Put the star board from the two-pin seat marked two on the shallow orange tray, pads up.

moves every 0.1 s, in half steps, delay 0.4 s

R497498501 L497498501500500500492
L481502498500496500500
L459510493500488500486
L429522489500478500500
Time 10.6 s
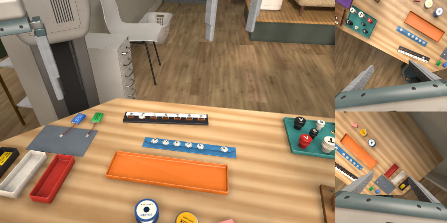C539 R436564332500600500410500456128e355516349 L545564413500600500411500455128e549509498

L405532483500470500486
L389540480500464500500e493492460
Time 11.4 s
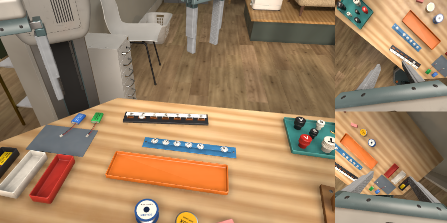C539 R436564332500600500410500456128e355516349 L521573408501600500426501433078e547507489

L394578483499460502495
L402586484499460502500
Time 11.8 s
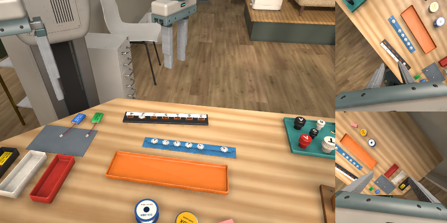C539 R437564332500600500410500456128e355516349 L502584405501600500443501418049e544507477

L433606488498462499500e479544423
L451602492498462499500e480546435
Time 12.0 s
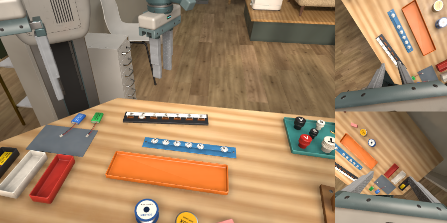C539 R436564332500600500410500456128e355516349 L494592403501600500453501412044e542508470

L467592496497462501500e486544452
L481572498499466502500
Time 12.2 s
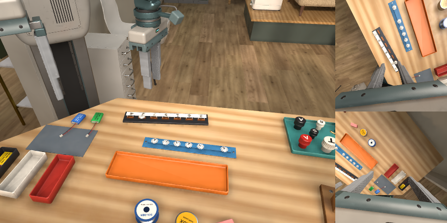C539 R436564332500600500410500456128e355516349 L487600402500600501464501407044e540511463

L491550500499472502500
L496528500500482500500
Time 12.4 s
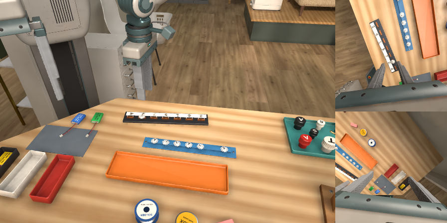C539 R436564332500600500410500456128e355516349 L482609401501600500474501403044e539514457

L499512502498490499500
hold
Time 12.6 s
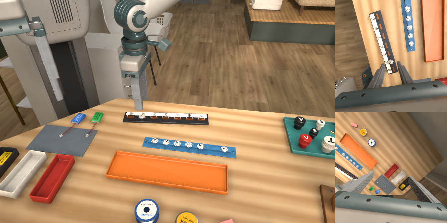C539 R436564332500600500410500456128e355516349 L480617401500600500485500401044e538518454

L499498502500498500494
L499498502500500500500
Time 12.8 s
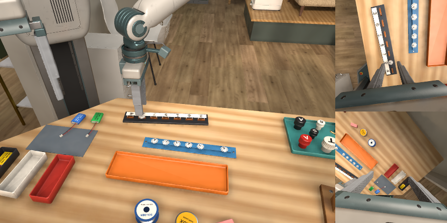C539 R436564332500600500410500456128e355516349 L480620400500600501492501400044e538520453

hold
hold
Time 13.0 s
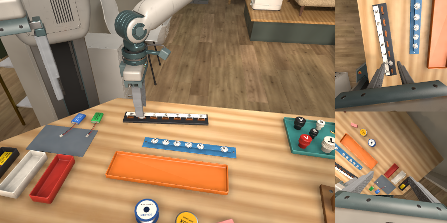C539 R436564332500600500410500456128e355516349 L480620400500600500493500400044e538520453

hold
hold
